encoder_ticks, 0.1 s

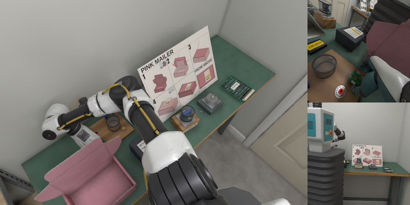R joints -21 67 78 94 -96 -128, 139 -560 864, -17 -9 -98, -44 90 -1, 36, tips 15 12 124, 15 82 125, 7 44 74, -10 40 66, -21 39 59. Torso joints 450. Base. Camera 93 -141 1738, -25 -48 -84, -90 44 1
1812,2815,2939,3118,952,590,36,15,12,124,15,82,125,7,44,74,-10,40,66,-21,39,59,450,0,0,2048

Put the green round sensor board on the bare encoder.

1823,2800,2929,3100,946,586,36,15,12,124,15,82,125,7,44,74,-10,39,66,-21,39,60,450,0,0,2048
